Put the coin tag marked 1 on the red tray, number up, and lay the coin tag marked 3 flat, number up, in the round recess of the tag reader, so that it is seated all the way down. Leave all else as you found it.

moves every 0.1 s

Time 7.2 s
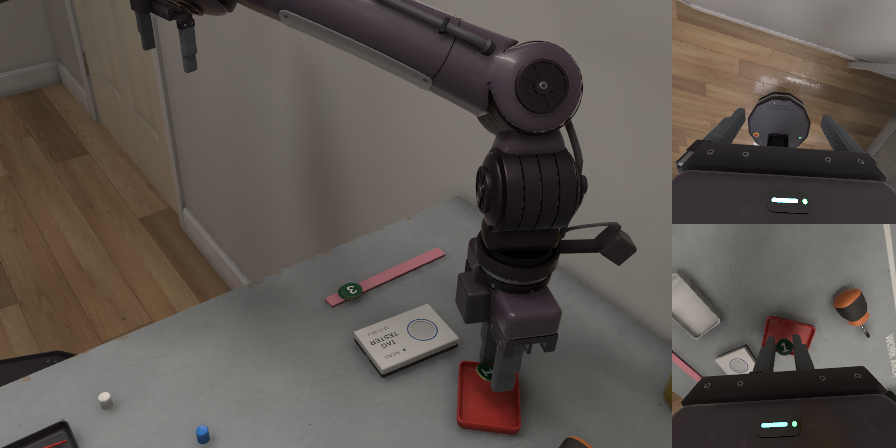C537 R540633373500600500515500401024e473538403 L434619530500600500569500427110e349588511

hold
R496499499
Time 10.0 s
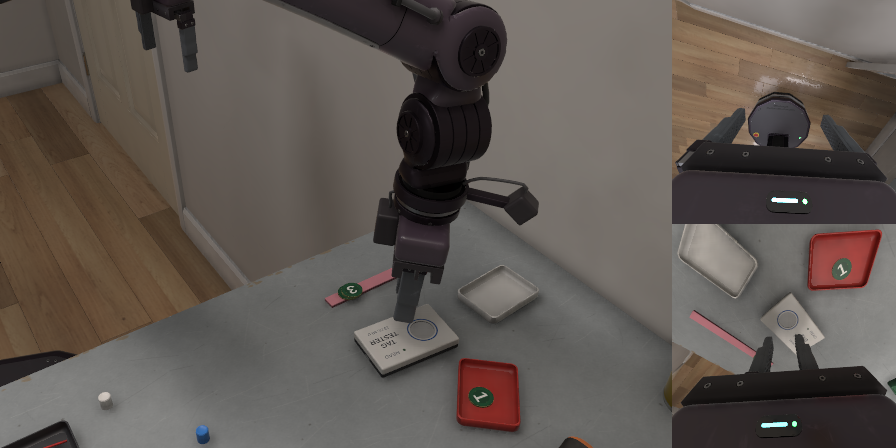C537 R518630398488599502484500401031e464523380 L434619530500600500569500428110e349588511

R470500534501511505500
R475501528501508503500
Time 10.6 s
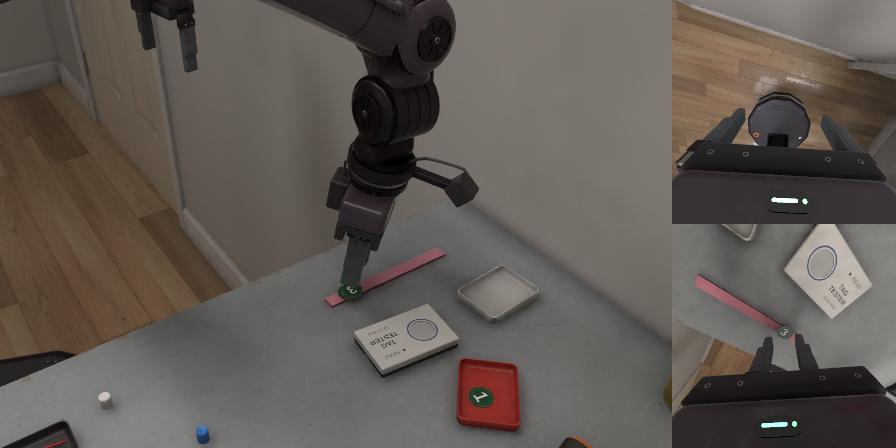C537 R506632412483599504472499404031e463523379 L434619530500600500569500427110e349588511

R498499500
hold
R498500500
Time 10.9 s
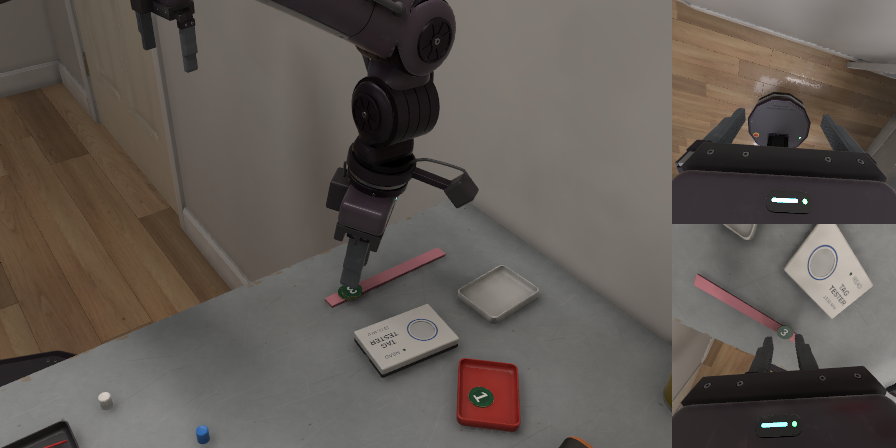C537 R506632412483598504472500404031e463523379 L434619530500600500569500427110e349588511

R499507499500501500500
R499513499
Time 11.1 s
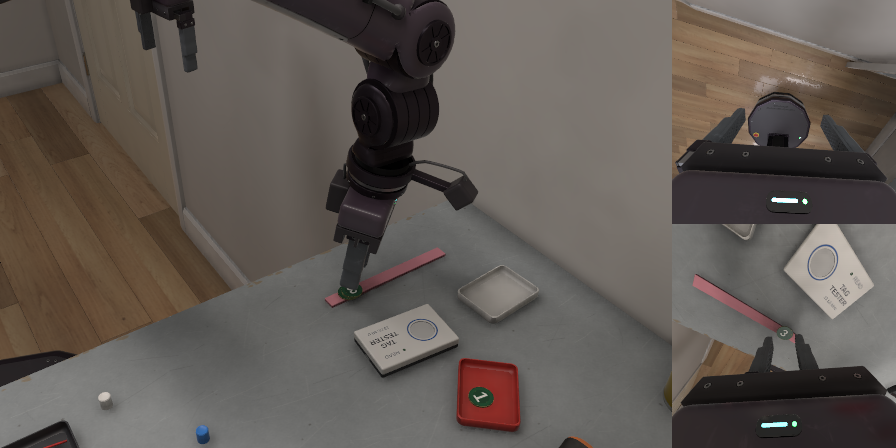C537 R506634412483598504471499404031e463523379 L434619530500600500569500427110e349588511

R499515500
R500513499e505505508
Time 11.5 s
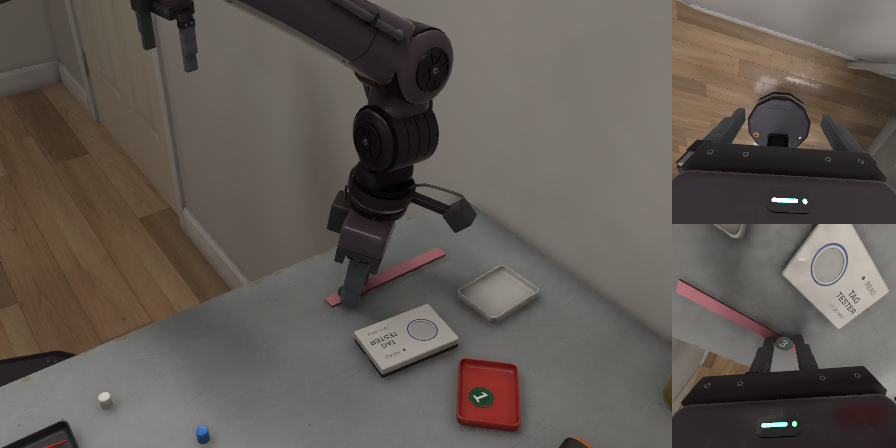C537 R506639411483598505471499404031e465525382 L434619530500600500569500427110e349588511

R499503500
hold
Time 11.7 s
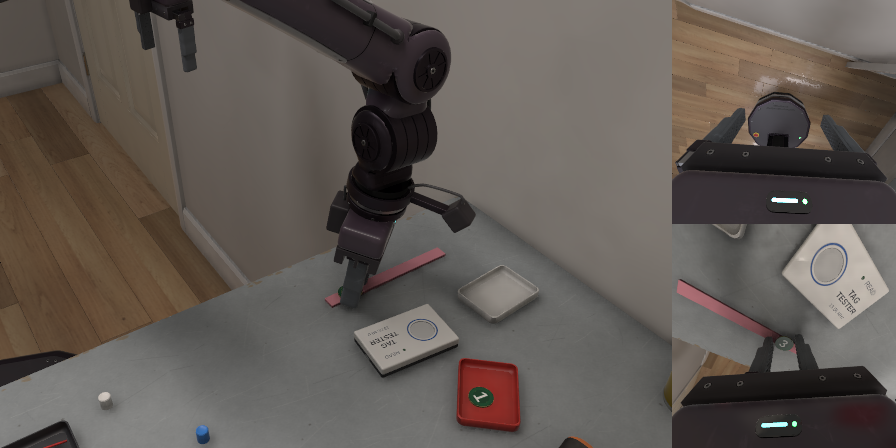C537 R506639411483598505471500404031e465525382 L434619530500600500569500427110e349588511

R499503500500500500497
hold
hold
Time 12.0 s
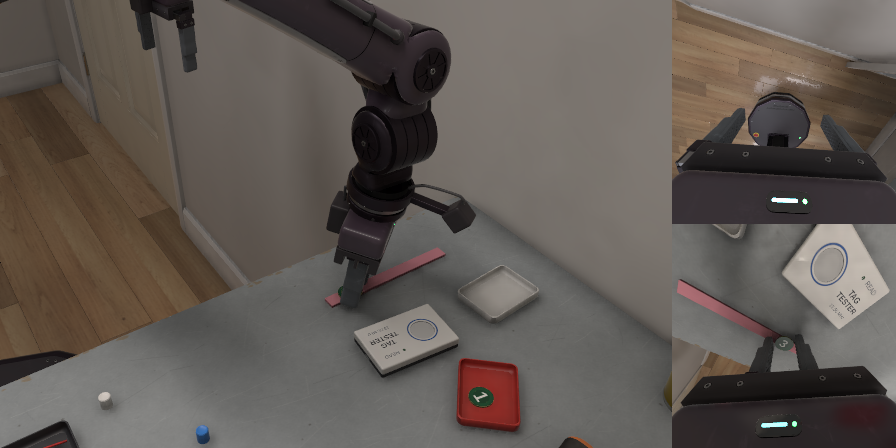C537 R506639411483598505471500404031e465525382 L434619530500600500569500427110e349588511

hold
R498503499499500500497
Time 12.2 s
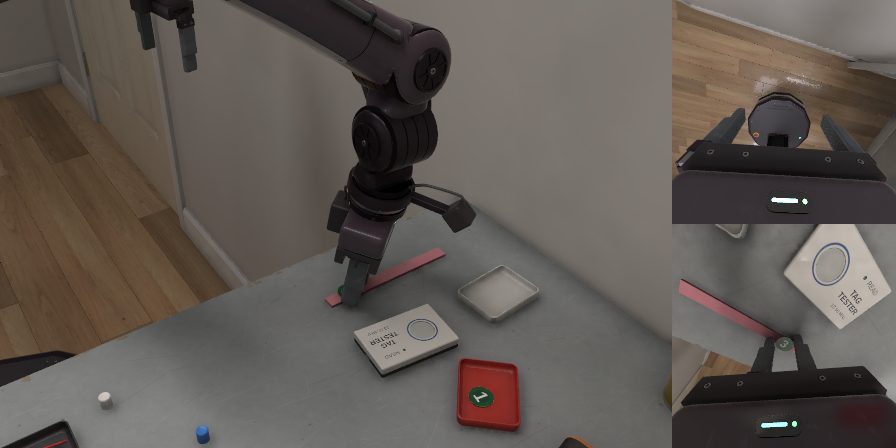C537 R507639412483598506471500404028e465525382 L434619530500600500569500427110e349588511

hold
R498503498499500500497
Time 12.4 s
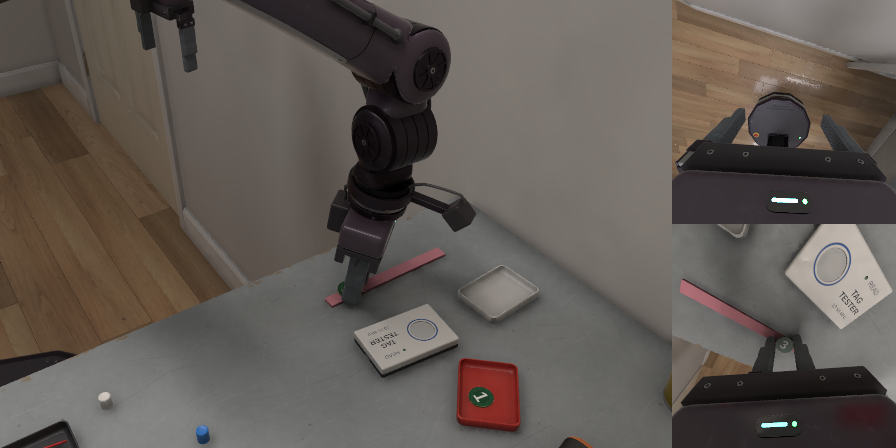C537 R507639412484598506471501404025e465525382 L434619531500600500569500428110e349588511

hold
hold
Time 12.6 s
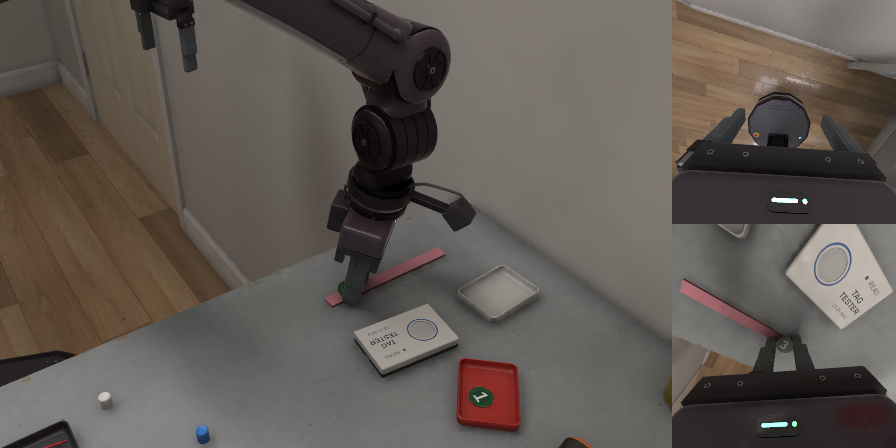C537 R507639412484599505471501404024e465525382 L434619530500600500569500427110e349588511

hold
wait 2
R498495497
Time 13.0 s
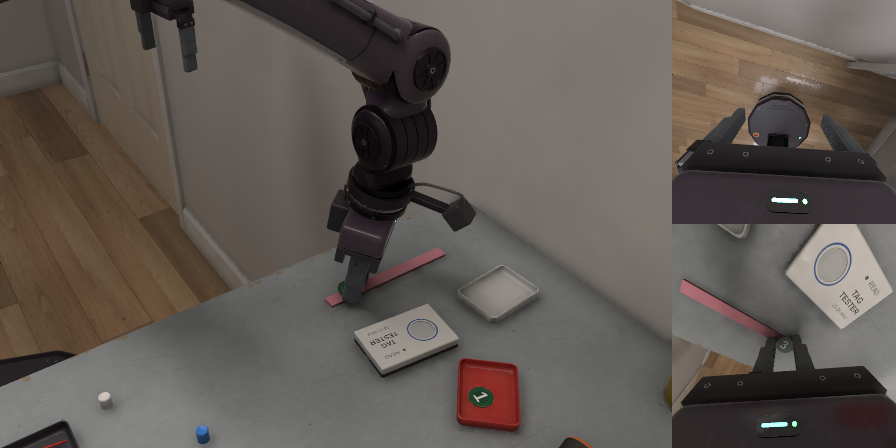C537 R507639412484599506471501404024e465525382 L434619530500600500569500427110e349588511

R500486495499500498500
R509478490498500491500
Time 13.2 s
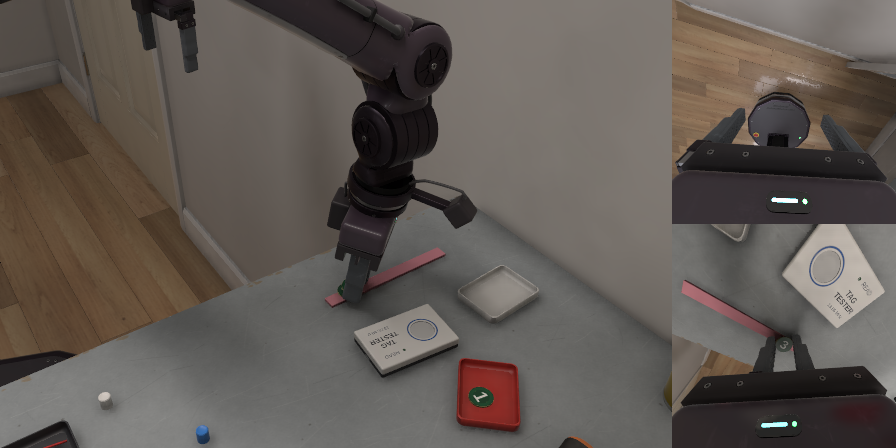C537 R507637411485599505471500404024e464524380 L435619530500600500569500427110e349588511

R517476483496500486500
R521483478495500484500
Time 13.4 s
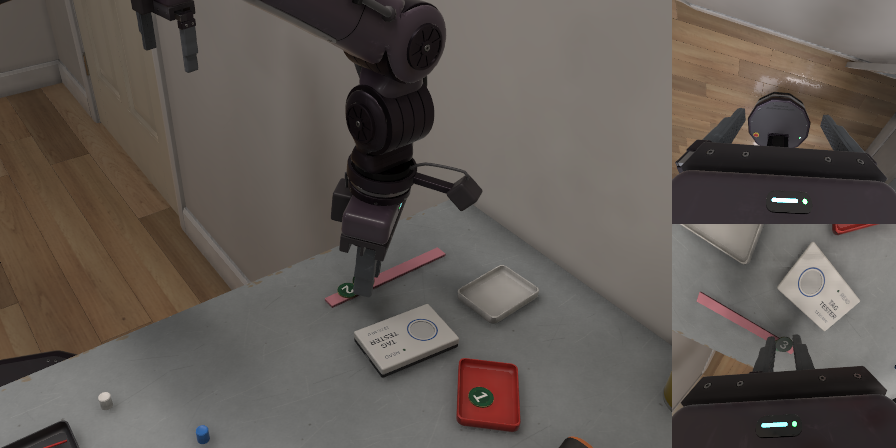C537 R511632407495600502471500404024e460520375 L434619530500600500569500427110e349588511

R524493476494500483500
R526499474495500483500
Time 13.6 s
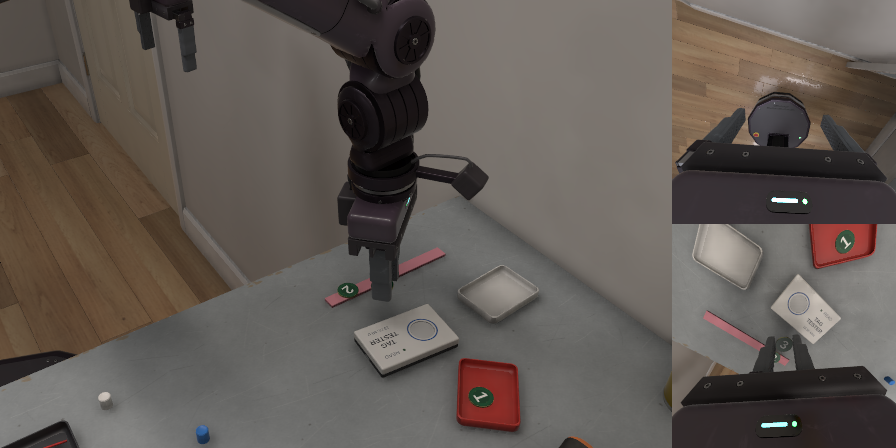C537 R516630402508600497471500404024e458518373 L434619530500600500569500428110e349588511

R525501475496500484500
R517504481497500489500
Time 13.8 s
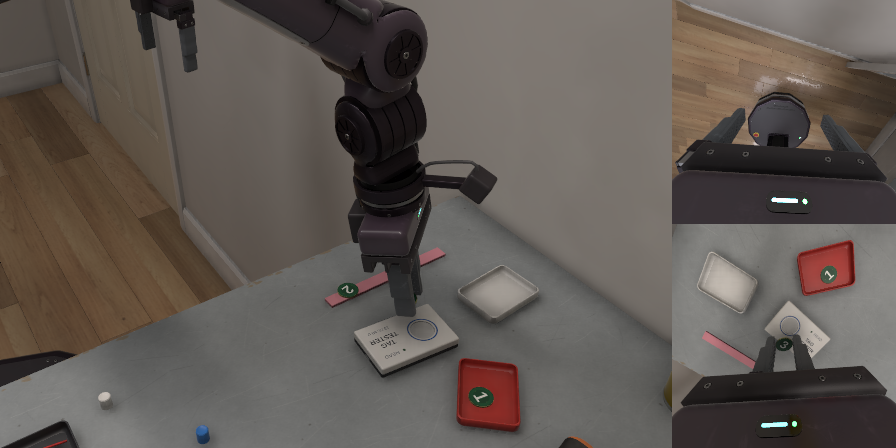C537 R522631396520598494471500404024e456517371 L434619530500600500569500428110e349588511

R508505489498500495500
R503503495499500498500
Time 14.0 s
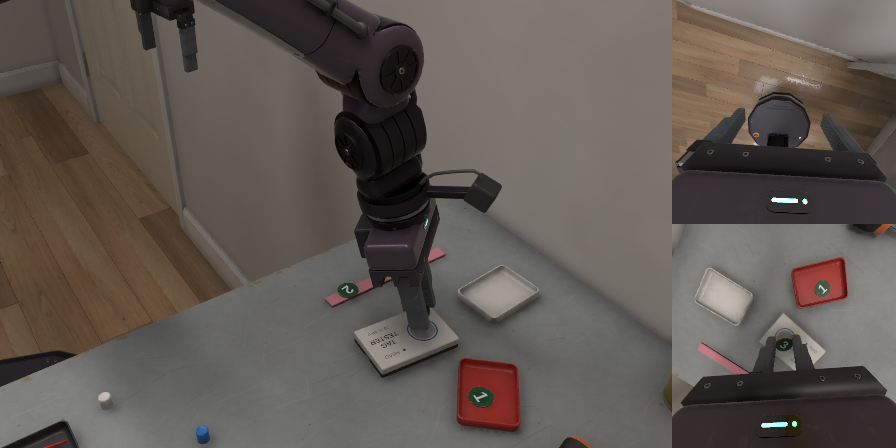C537 R525632393524597492471500404024e456517371 L434619530500600500569500427110e349588511

hold
hold
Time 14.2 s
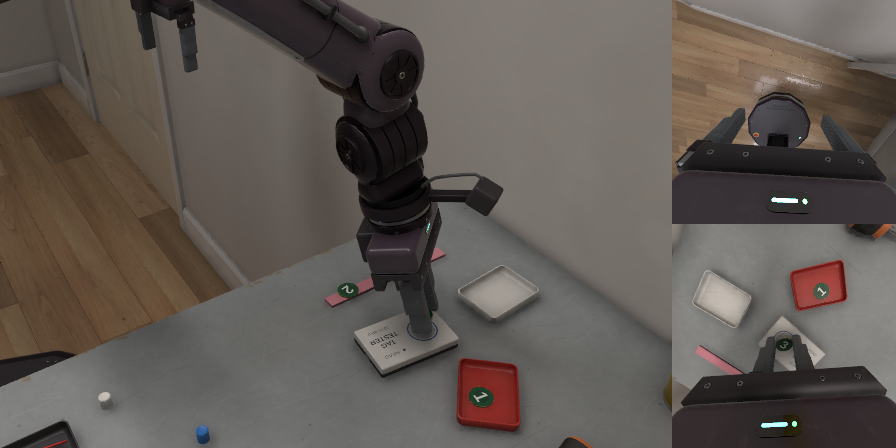C537 R525633393525597492471500404024e457517371 L434619530500600500569500427110e349588511

hold
R499501500502500505500
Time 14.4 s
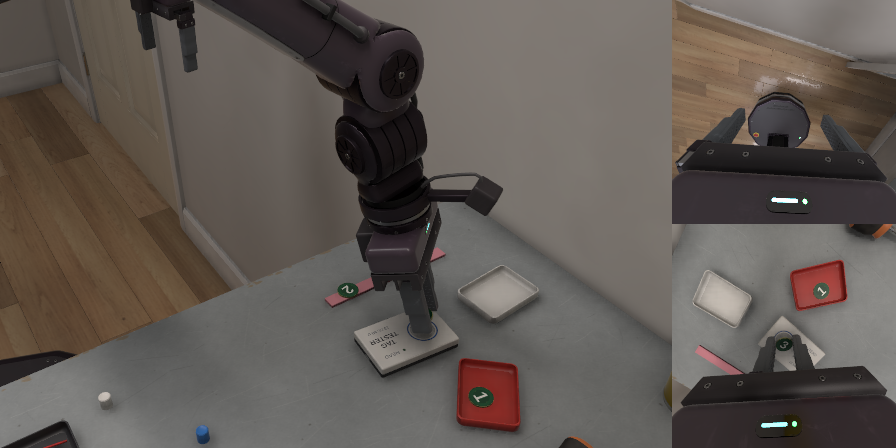C537 R525633393523597493471500404024e457517371 L434619530500600500569500427110e349588511

R499504500503500511500
R499504501504500513500
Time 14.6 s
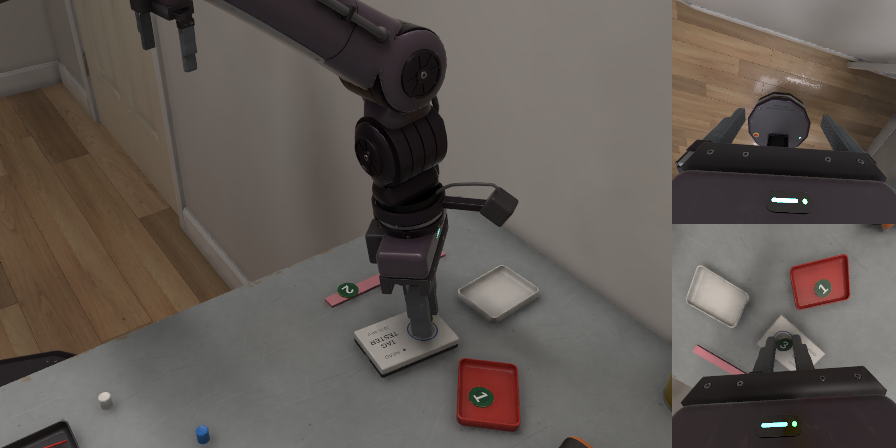C537 R525634393514599495471500404024e459519374 L434619530500600500569500427110e349588511

R499503502504500512500
R499501501502500507500
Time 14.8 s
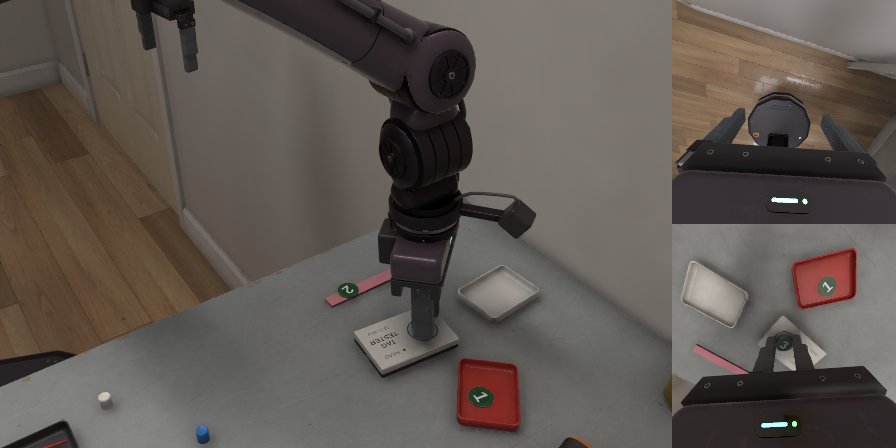C537 R525635393506600498471500404024e461521377 L435619530500600500569500427110e349588511

R498499500
hold
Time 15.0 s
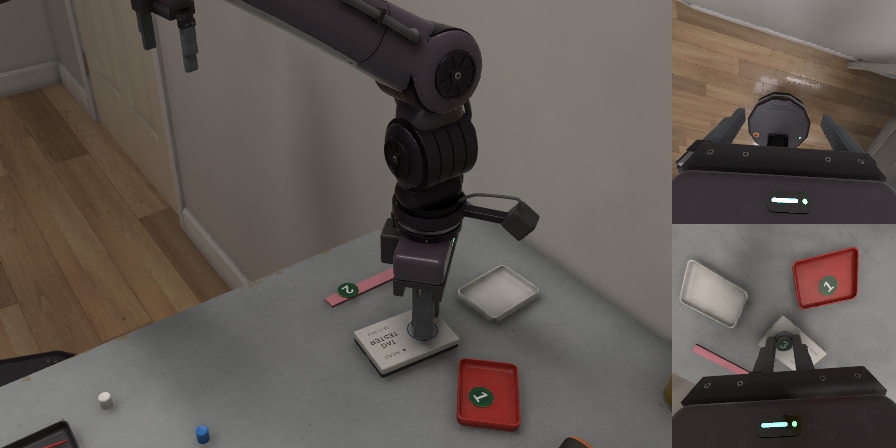C537 R525635393505600498471500404024e462522378 L434619530500600500569500427110e349588511

R498498499500500500500
hold
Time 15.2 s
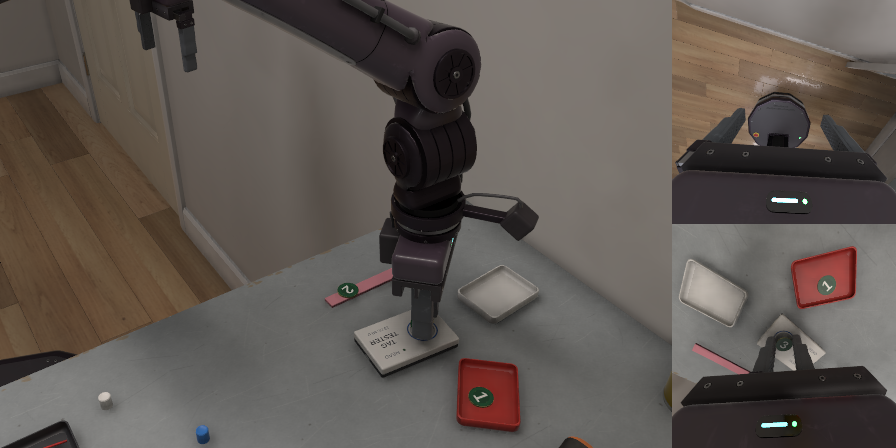C537 R525635393505600499471500404024e462522377 L434619530500600500569500427110e349588511

hold
hold
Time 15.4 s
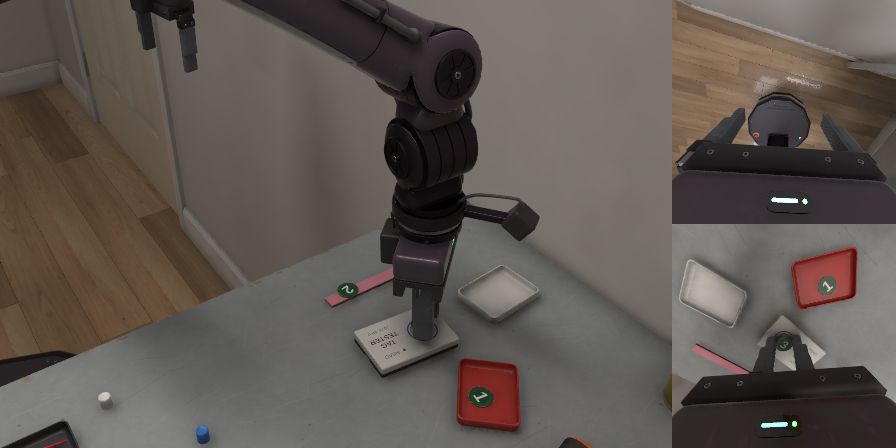C537 R525635393505600499471500404024e462522378 L434619530500600500569500427110e349588511

hold
R498500500
R499501500
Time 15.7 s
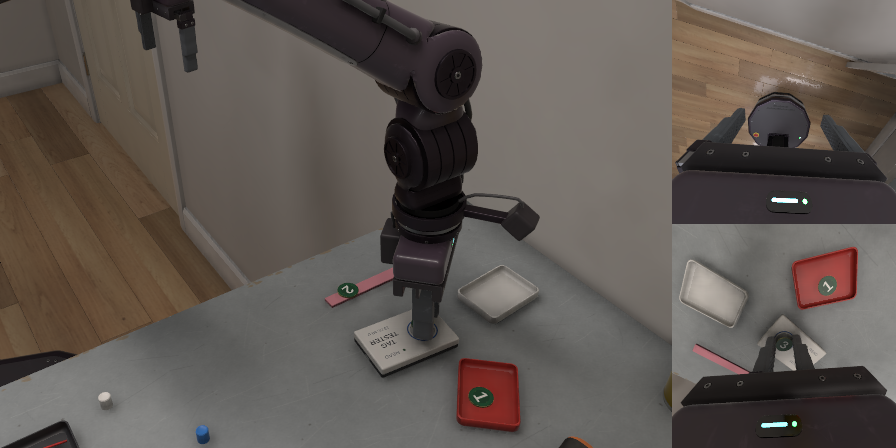C537 R525635393505600499471500404024e462522378 L434619530500600500569500427110e349588511

R499502500
R498502500
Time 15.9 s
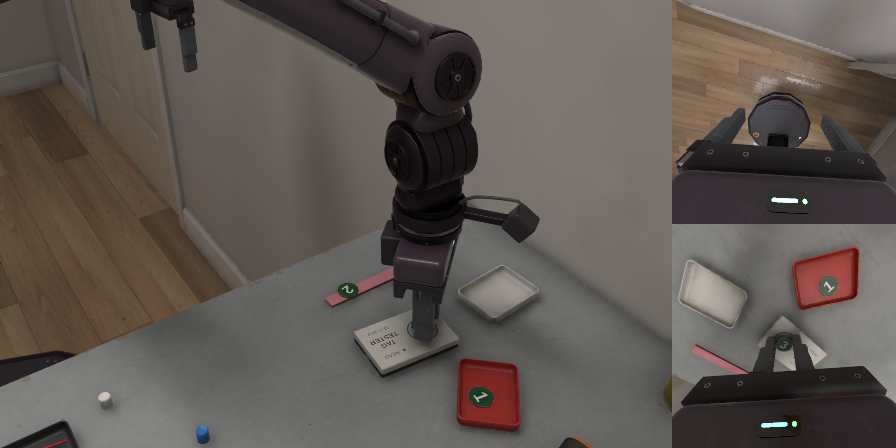C537 R525635393505600499471500404024e462523378 L434619530500600500569500427110e349588511

R498502500
R498501500
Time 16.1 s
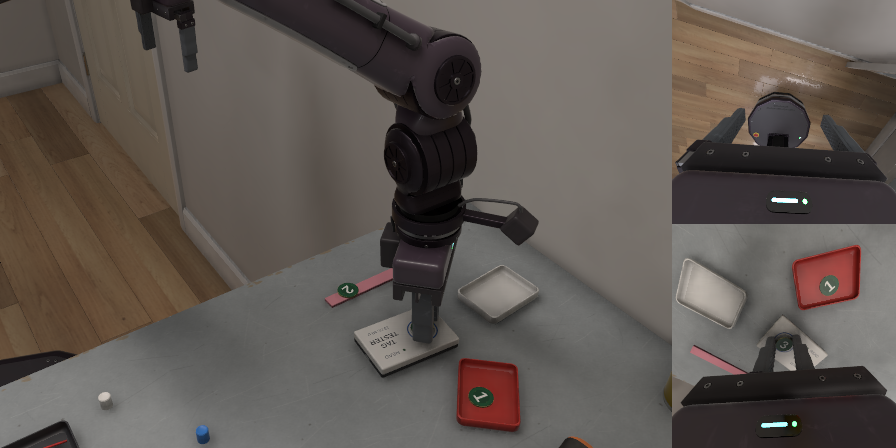C537 R525636393505600499471500404024e462523378 L434619530500600500569500427110e349588511

R498500500
R497500500
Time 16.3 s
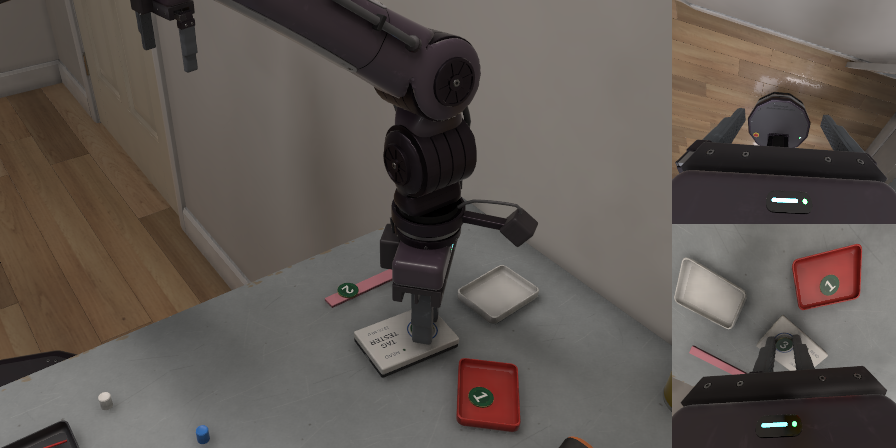C537 R525636393505600498471500404024e463523378 L434619530500600500569500427110e349588511

hold
R498500500
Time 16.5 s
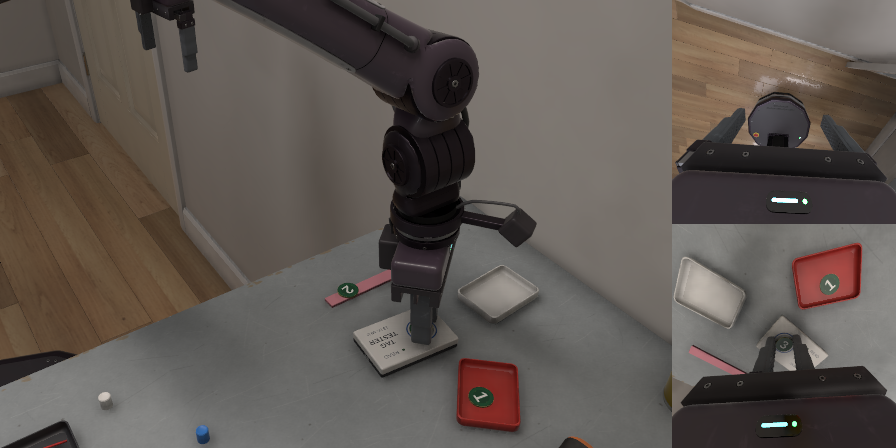C537 R525637393505600498471500404024e462523378 L434619530500600500569500427110e349588511

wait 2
R498500500500500500506
hold
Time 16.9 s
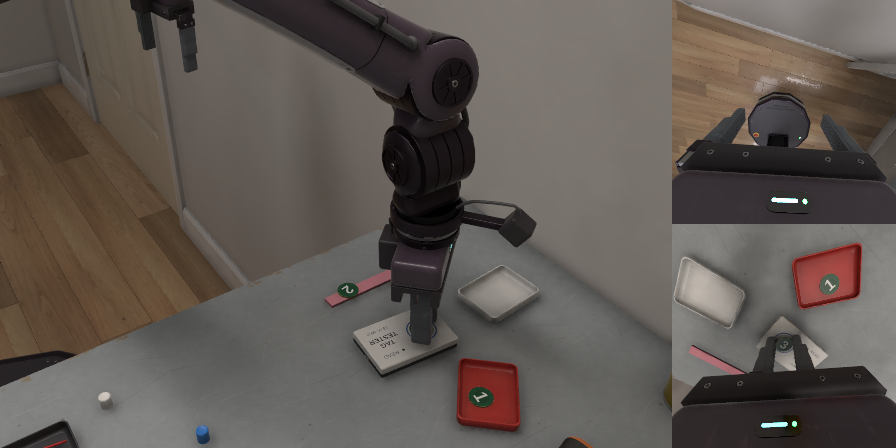C537 R525637393505600498471500404024e462523378 L434619530500600500569500427110e349588511

hold
hold
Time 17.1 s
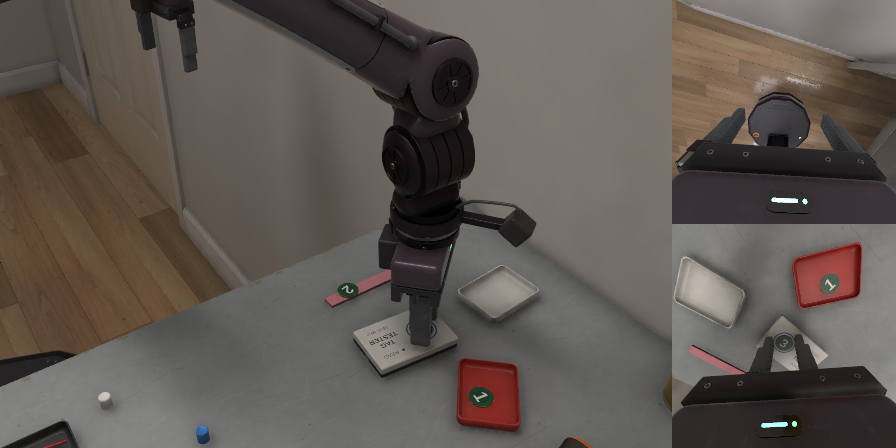C537 R525637393505600498471500404030e462523378 L434619530500600500569500427110e349588511

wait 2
R498498500
R498493500
